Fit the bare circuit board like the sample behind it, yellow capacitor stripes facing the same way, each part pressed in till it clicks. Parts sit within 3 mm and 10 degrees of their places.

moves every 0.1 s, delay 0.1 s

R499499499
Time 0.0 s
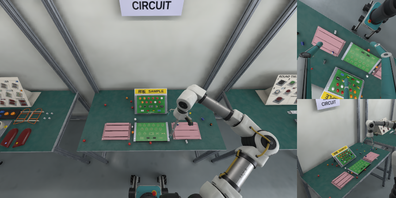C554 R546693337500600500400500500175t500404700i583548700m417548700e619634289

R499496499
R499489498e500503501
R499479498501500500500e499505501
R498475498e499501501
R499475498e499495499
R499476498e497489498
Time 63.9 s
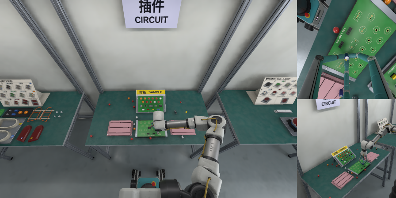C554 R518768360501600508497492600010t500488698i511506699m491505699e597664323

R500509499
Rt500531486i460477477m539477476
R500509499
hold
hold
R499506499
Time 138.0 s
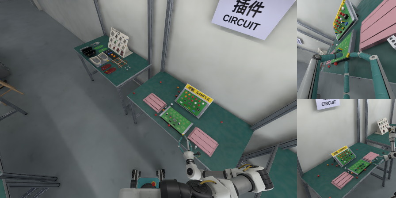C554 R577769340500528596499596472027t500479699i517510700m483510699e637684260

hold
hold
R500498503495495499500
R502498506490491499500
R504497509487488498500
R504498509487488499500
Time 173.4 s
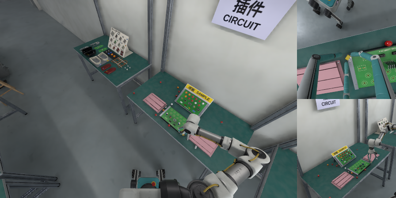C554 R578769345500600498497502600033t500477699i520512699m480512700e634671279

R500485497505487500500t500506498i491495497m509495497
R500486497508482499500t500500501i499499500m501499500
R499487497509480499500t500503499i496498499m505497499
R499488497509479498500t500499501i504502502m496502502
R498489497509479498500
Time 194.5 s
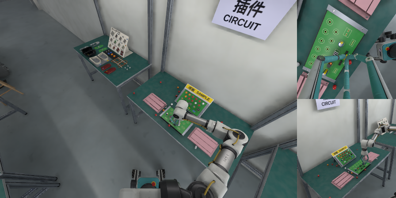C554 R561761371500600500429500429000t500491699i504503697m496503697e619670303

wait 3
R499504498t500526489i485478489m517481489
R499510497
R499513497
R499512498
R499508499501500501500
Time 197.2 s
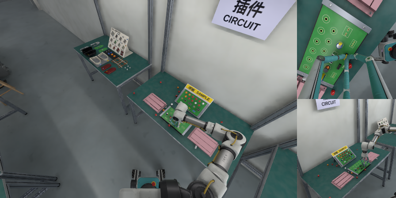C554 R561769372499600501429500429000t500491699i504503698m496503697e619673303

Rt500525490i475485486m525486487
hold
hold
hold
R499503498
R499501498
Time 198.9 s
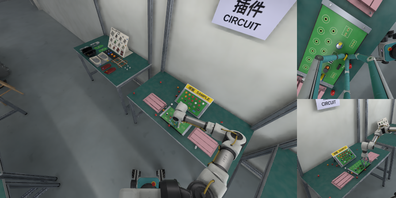C554 R560769371499600501429500429010t500486698i507507698m492507698e619673302

Rt500499501i505501501m495501501
Ri505501501
Rt500499501m497501501
Rt500499500
Rm499500501
Ri501500501
R500498499m499500500
R499494499
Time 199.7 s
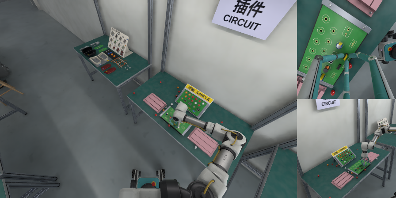C554 R560769371499600501429500429018t500484699i513508699m487508700e619673302

R499489499
R499483499
R500478498t500497500i502501499m498501500
R502472495500504499500t500493500i506503499m494503500
R505469491500509499500
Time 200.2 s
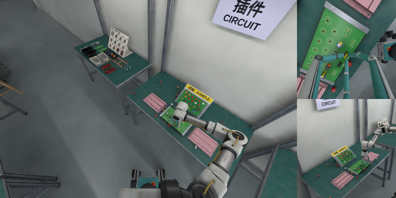C554 R561764371499600501429500429019t500484699i514508700m486508699e619671302

R512473483499515500500i504502500e515485485
R518480476499519500500e519488478
R523487470499521500500
R524491468500522500500
R524494468500522500500
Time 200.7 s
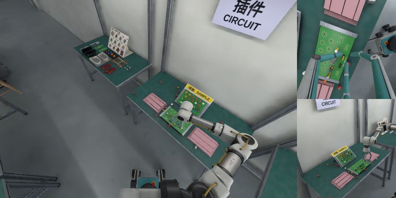C554 R567754363500600501416500446032t500477699i519511699m480511699e626666295

R524496468500522500500
R523497468499522500500
R523498468499522500500
R524499468499522500500
R524501468499522500500
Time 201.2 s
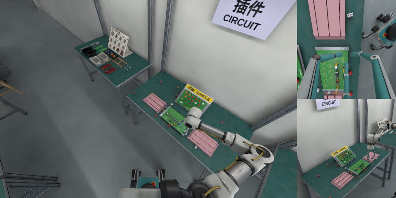C554 R577753350500600501403500478032t500477699i519511699m480511699e635664279

R524502468500522500500
R524503468500522500500
R524504468500522500500
R524504468499522500500
R523507468499522500500
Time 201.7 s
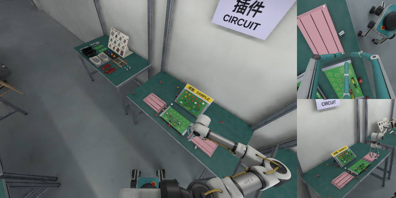C554 R588754336500600501401499511032t500477699i519511699m480511699e641662263

R523509469499522500500
R521513471500521500500
R519516475500520499500
R513519482500515499500
R507518490500510500500
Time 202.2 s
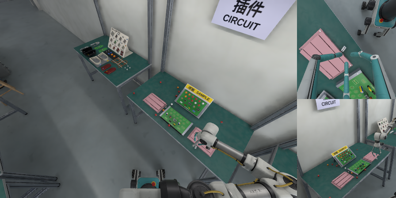C554 R598759324500600500410500543032t500477699i519511699m480511699e643659248

R502513496500505500500
hold
hold
hold
hold
hold
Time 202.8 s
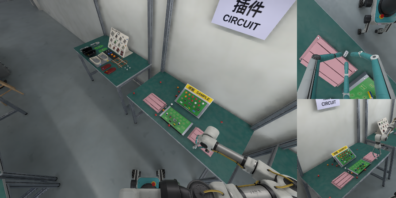C554 R600765321500600500414500551032t500477699i519511699m480511699e643659247

hold
R498507499
R498515499
R498519499
R499517499
R499513499
R499510499
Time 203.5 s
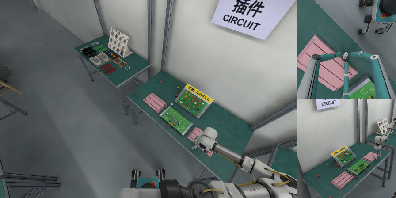C554 R600770321500600500414500551032t500477699i519511699m480511699e643660249

R499506499
hold
hold
R499499499
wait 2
Rt500505500i497498500m504498500
hold
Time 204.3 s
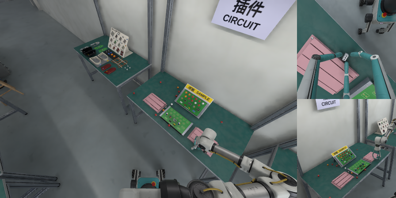C554 R600774321500600500414500551032t500477699i519511699m481511699e643661250

Rt500505500i497498500m504498500
Rt500505500i497498500m504498500
Rt500505500i497498500m504498500
Rt500505500i497498500m504498500
Rt500499500i496498500m504497500
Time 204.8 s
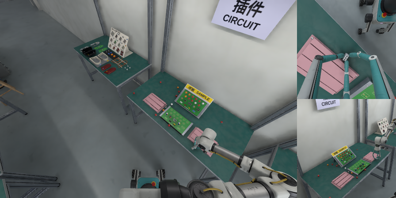C554 R600774321500600500414500551019t500485699i515508699m486508699e643661250

Rt500505498i494497498m506496498
Rt500515494i483490493m516490493
Rt500525490i474484487m524485487
Rt500525490i475482487m522484488
Rt500525490i479481488m516484491
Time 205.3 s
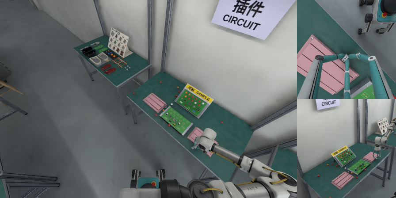C554 R600774321500600500414500551008t500487699i508508698m496506697e643661250

Rt500522491i483486491m509485494
Rt500517494i487489494m504487497
Rm503486497
Rt500518493i489489494
R498494500500499500500m504485496
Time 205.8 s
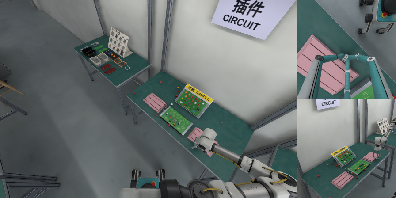C554 R600774321500600500414500551006t500487698i505507697m497506697e643661250

R497485502500497500500
R490477510500492500500i490488494m503484496
R480474521500486500500
R470477532499481500500
R466480539499478500500t501520493i491487494m502484496e491509545
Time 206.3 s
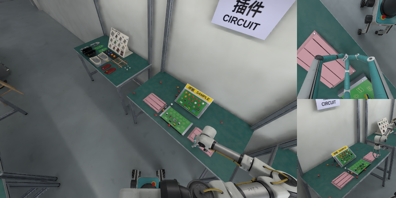C554 R597768325500600500410500544006t500486698i505507697m496505697e643661252

R463484542499477500500e489506549
R463486542500477500500
R462488542500477500500
R462490542500477501500t501521492i493486495m501484497
R462491543501477501500
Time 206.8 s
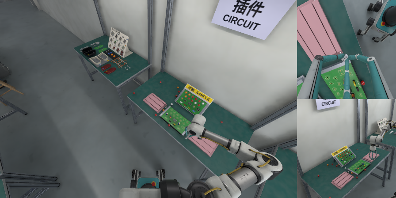C554 R582761342500600499401500511006t500486699i504507696m495505697e637665274

R461493543501477501500
R461493543501477500500t501520493m501485497
R461494543500477500500
R462495543500477501500t501520492i494485494
R462497542501477501500e466500542
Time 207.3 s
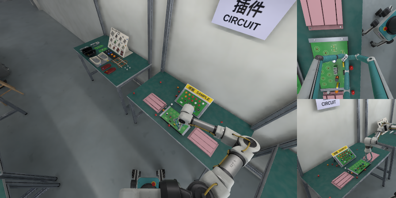C554 R565758362499600498403499475006t500486699i504507696m495504697e625668295

R462498542501477501500e464502539
R462499543501477501500t501522492i494484494m501487497e460503539
R463502540501478501500e460505535
R467506537501480500500
R473509529501483500500t501521493m500487498
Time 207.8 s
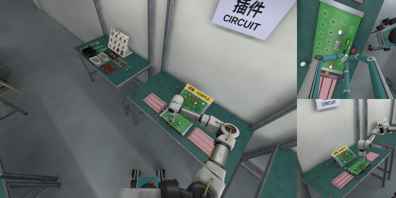C554 R549758381498600497418497443006t500486699i504506696m495504697e609669313

R482512519501487500500
R490512509501492500500
R496507503t501522492i495484495
hold
hold
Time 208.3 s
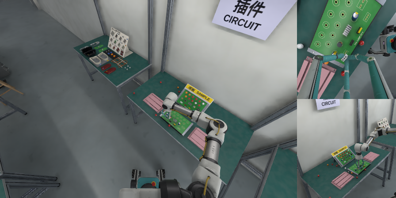C554 R542763389498600497429497429006t500485699i504506696m495504697e599672320

hold
hold
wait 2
R500504497502493501500
R500509495504487501500
R501512494505485501500
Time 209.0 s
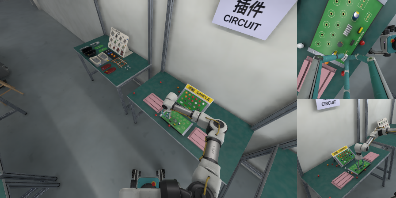C554 R542764389498600499431498428006t500485699i504506696m495504697e600672319

R501511495505488501500
R500507496
hold
hold
hold
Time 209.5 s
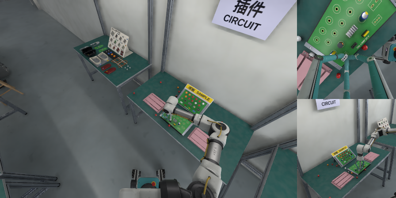C554 R543768388497600504443501418006t500485699i504506696m495504697e603674317

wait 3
R499500500500499498500
R499502500500499497500
R499503500
R499503499
R499503499
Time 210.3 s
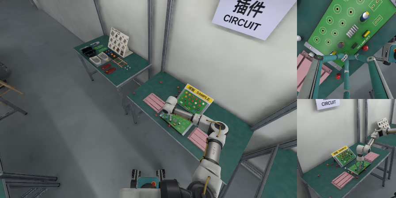C554 R543769388499600503443502418006t500485699i504506696m495504697e602674317

R499503499
R499502499
R499501499
hold
hold
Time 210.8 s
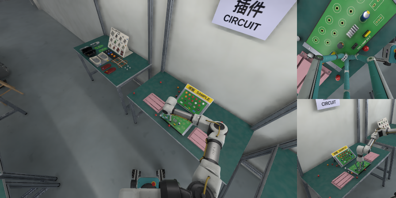C554 R543770388499600504443502418006t500485699i505506696m495504697e601675317

R499500499
Rt501525490i492482493m501486497
Rt501527489i489481491m504484495
Rt501528488i486479489m507482494
Rt501527489m506482494
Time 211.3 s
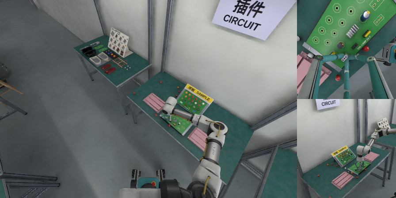C554 R543771388499600504443503418006t500486699i504506696m495504697e601675318

Rt501527489i487479490
Rt501527489m505482495
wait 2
Rt501514495i493490496m503492498
Rt500501500i500500501m501500500
R499499499t500499500i501500500m499500500
R498497499t500499500i501500500m498500500
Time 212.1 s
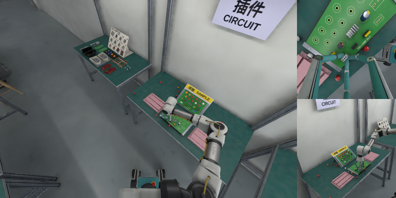C554 R543771388499600504443502418008t500484699i505507697m495505697e601675318

R498495499t500498500i502500499m498500500
R499493500t500498500i503501500m497501500
R499492500
R499490499
R499488499i504501501m495503501
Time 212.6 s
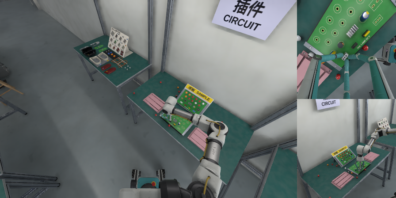C554 R542769388499600504443502418014t500481699i508508696m491506697e601675318

R499486499i506501502m494503501
R500489501499500500500t500504501i503499503m500499502
R500494504497500499500m501499501
R500499505496500499500t500504500e489497508
Rt500506499i496497500m504498500
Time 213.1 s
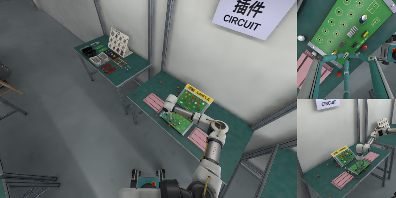C554 R543765389499600502443501418015t500485700i512507699m489507699e601673318

R499499501t500506500i496497500
Ri496497500
Rt500504500i496498500m504498500
Rt500505500i496498500m504498500
R499500499t500505500i496498500m504498500
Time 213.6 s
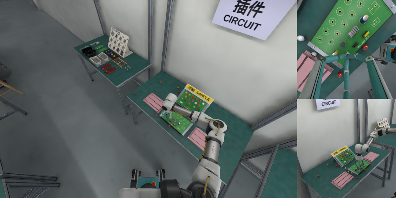C554 R543765390500600500443500417002t500492700i506504699m494504699e599672319

R499503499t500501500i499500500m500499500
R499506499t500507497i491494496m509494496
R499508499t500505498i493496497m507496497
R499508499t500506498i492495497m508495497
R499509498t500508497i489494496m511494496
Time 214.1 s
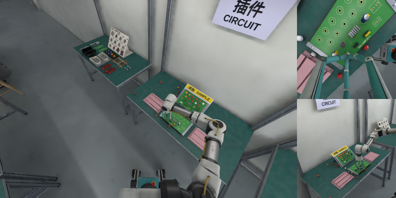C554 R543767390500600500443500418000t500495699i505503699m495503699e599673320

R499511499t500517493i478487490m522487490
R499512499t500525489i469482483m531482483
R500512499t500524489
R500512498
hold
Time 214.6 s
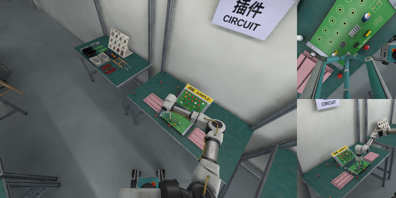C554 R543768392500600501444500417000t500497698i504503698m497503698e599674321

hold
R500506498t500520491i473484486m526484486
R500501498t500507496i487493494m511492494
R500500498t500492500i505503500m495502500
Rt500487501i511506501m489506501
hold
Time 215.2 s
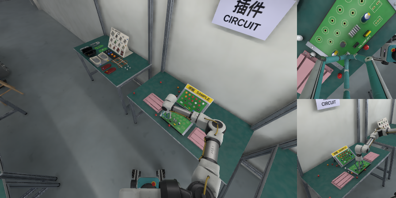C554 R543768390500600500444500417000t500494698i504502698m495503698e599674320

Ri509506502m491506502
Ri507504502m493504502
R499499498i506504502m498501500
R499492498i507504502
R499485498i506504502
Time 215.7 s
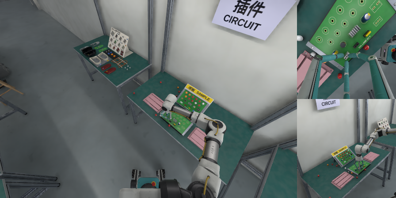C554 R543767390500600500444500417021t500483699i513507698m484510700e599673320

R499478499i500501500
R499476499i497499499
R500471499
R499467499e504484500
R499461498i499499500e504480501
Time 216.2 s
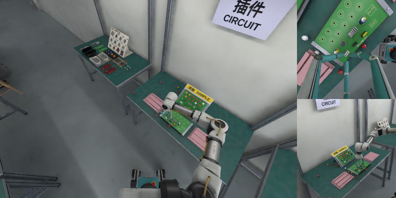C554 R543759390500600500443500418023t500483699i516510699m485509699e600670319

R499457499
R499459499
R499464499
R499477499
R499488499
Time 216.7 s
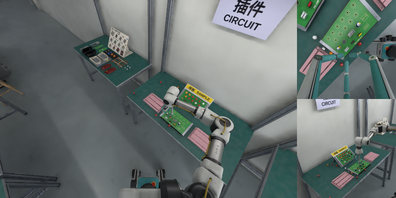C554 R543742390500600500443500417022t500483699i515509699m485509699e602661319

hold
hold
hold
hold
B505496497
B514489490
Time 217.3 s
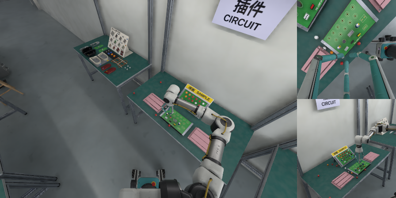C554 R543740390500600500443500418022t500483699i515509699m485509699e602660319

B524481483
B532473477
B540466472
B546461468
B549459466
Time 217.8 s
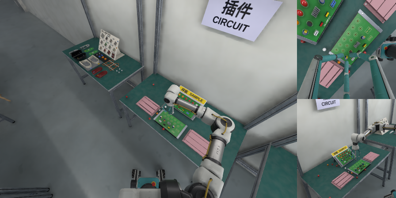C554 R545739390500600500443500418022t500483699i515509699m485509699e606660319

B550458464
B550459464
B548461466
B543464470
B537469474
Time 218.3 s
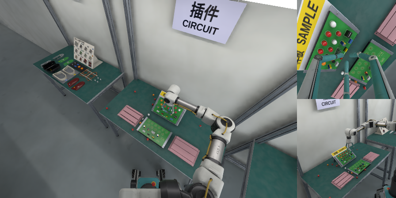C554 R543740389499600500443500418022t500483699i515509699m485509699e602660318

B529476479
B520484486
B509492493
hold
hold
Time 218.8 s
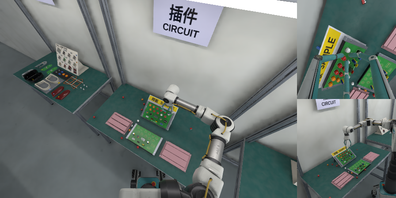C554 R540740389499600500443499418022t500483699i515509699m485509699e599660318

hold
hold
hold
hold
hold
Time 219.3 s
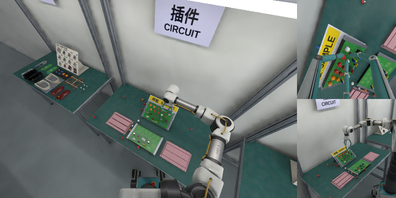C554 R542740390500600500444500417022t500483699i515509699m485509699e602660319

hold
hold
R500493499500507503500t500495500i504502500m496502500
R501488499500515506500t500489500i509505500m492505500
R502484498500520509500t500485500i513508500m487507500
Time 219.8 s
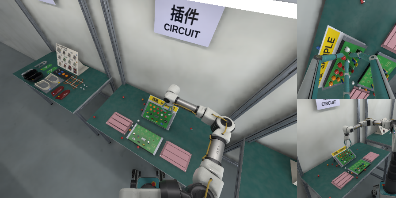C554 R543739389498600500440499420027t500480699i517510699m483510699e602660319

R502484497499521510500t500483500i515509500m485508500
R503484498498521510500t500483500i515509500m485509500
R503484498497521510500t500483500i516509500m485509500
R504483498497521509500t500483500i516509500m485509500
R504484497496521509500t500483500i516509500m484509500
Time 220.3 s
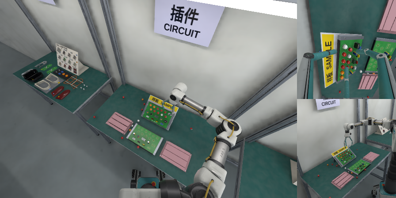C554 R543732389483599501419487443080t500453699i540523700m460523699e608660314

R505484497496520510500t500483500i515509500m484509500e514497488
R506485496495520510500t500483500i515509500m484509500
R508485496495520510500t500483500i515509500m485509500
R508486495494520510500t500483500i515508500m485508500
R509487494493520510500t500483500i515508500m485508500
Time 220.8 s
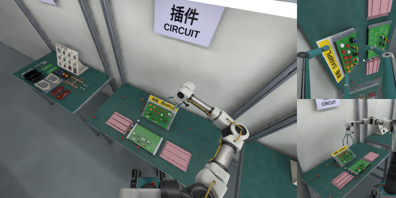C554 R545726388469595502408471472137t500425700i565538700m435538700e615659309

R510488494493520510500t500484500i515508500m485508500
R511489494492519510500t500488500i512507500m489507500
R512491493492519510500i506504500
R512492493491519510500
R513494492490519510500
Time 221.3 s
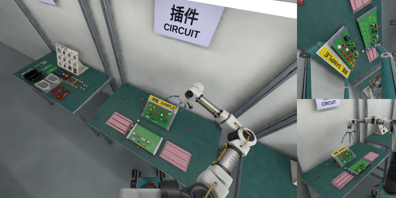C554 R549721386456590502411456504175t500404700i584548700m417548700e621659302

R514496492490518510500e512499485
R514497492490518510500
R514499492489518510500
R514500491488517510500
R514502492488517510500
